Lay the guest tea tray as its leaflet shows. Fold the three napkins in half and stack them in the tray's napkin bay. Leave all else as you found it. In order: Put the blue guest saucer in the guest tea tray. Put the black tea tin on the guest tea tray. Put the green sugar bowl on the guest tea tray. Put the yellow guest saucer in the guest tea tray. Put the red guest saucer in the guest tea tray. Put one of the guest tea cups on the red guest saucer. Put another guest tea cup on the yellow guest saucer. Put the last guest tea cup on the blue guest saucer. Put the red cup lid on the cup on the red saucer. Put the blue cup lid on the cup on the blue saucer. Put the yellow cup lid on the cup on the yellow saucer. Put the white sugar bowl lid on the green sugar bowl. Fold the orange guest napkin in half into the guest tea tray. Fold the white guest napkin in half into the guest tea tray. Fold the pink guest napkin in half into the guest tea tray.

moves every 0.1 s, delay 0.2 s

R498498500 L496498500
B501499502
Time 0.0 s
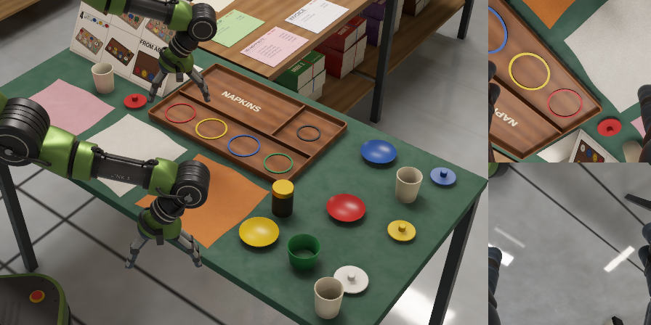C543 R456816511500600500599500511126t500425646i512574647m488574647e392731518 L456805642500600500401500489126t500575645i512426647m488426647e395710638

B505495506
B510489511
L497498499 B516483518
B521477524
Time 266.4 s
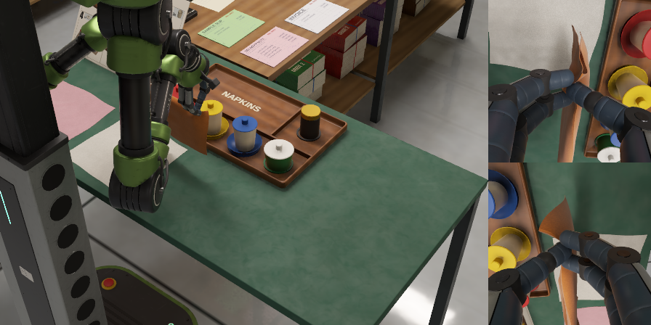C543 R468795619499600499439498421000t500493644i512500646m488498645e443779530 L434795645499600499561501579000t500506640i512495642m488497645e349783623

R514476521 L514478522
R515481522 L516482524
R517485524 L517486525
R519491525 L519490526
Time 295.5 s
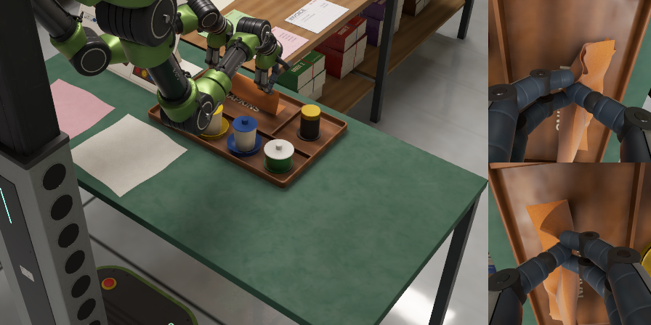C543 R515828681499600499439498421000t500493644i512500646m488497645e466776591 L480828708499600500562501579000t500506640i512495642m488497645e397773647

R492511490 L493510491
R493511490 L493511491
R493511491 L493511491
R493511491 L492511491
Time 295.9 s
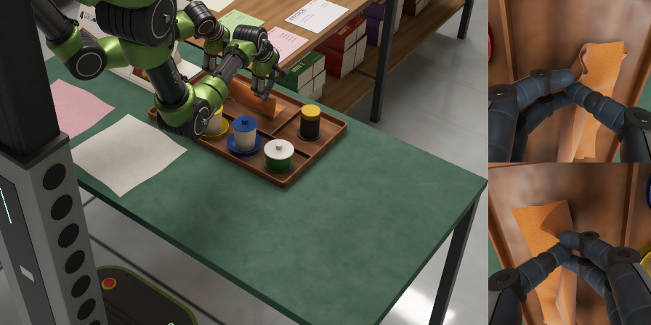C543 R512832678499600498439498421000t500493644i512500646m488497645e464777588 L478832705499600500562501579000t500506640i512495642m488497645e394775645

R492511490 L492511491
R492510491 L492511491
R492510491 L492510491
R492511490 L492510490
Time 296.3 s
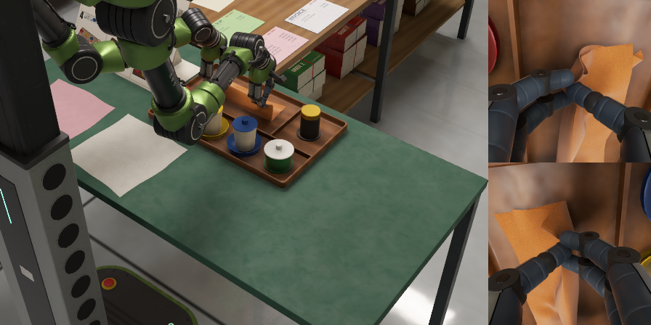C543 R510836675499600499439498421000t500493644i512500646m488497645e462779585 L476836702499600500562501579000t500506640i512495642m488497645e392776643

R492511490 L492510490
R493510490 L492510491
R493509491 L493509492
R494508492 L493508492
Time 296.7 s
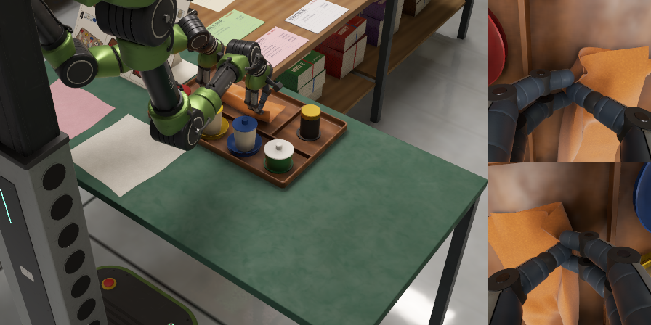C543 R508839672499600499439498421000t500493644i512500646m488497645e460780582 L474839699499600500562501579000t500506640i512495642m488497645e389777641

R495506494 L495506494
R496504495 L496504495
hold
hold
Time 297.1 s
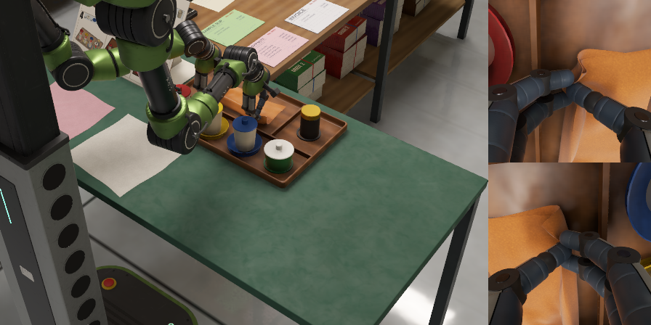C543 R506842670499600499439498421000t500493644i512500646m488497645e459780579 L472842697499600500562501579000t500506640i512495642m488497645e387778640

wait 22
R499499498 L499499499
R498499498 L498499498
R497499496 L497499497
R496498496 L496499495
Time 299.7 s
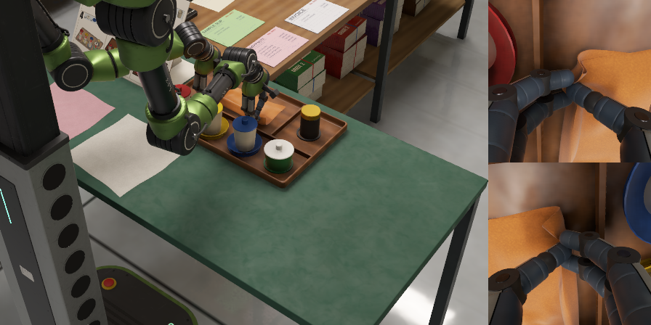C543 R506842669499600499439498421000t500493644i512500646m488497645e458781578 L471842696499600500562501579000t500506640i512495642m488497645e386779639

R496498495 L496498495
R496498495 L495498494
R496499495 L496497495
R496499495 L496498495
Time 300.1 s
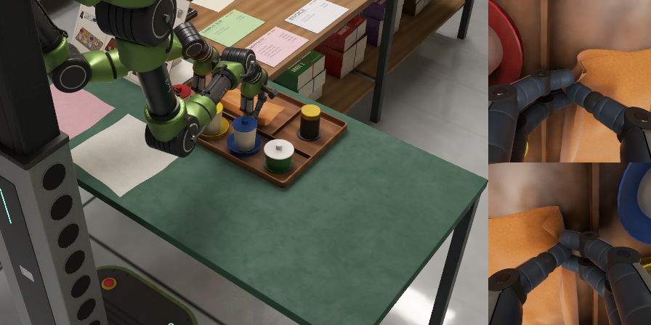C543 R505842668499600499439498421000t500493644i512500646m488497645e458781577 L470842695499600499562501579000t500506640i512495642m488497645e385779638

R497498496
R498498497 L497499497
hold
hold
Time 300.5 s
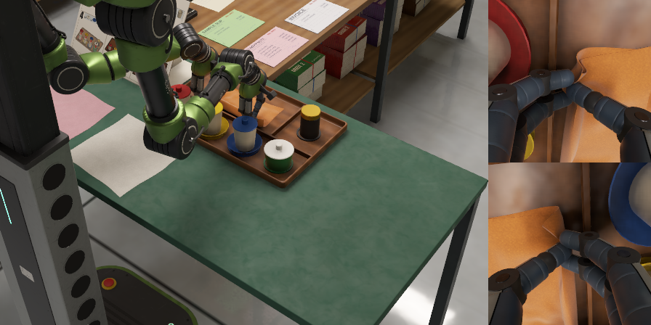C543 R504842667499600499439498421000t500493644i512500646m488497645e457781576 L469842694499600500562501579000t500506640i512495642m488497645e384780637

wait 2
Rt500527483i500479487m500482489 Lt500483491i500510496m500519490
Rt500512493i500494495m500497496 Lt500494498i500501500m500506496
Rt500494500i500512500m500515501 Lt500509504i500490504m500490501
Rt500487501i500517500m500517501 Lt500514505i500486505m500484502
Rt500484502i500520500m500522502 Lt500517505i500485504m500483502
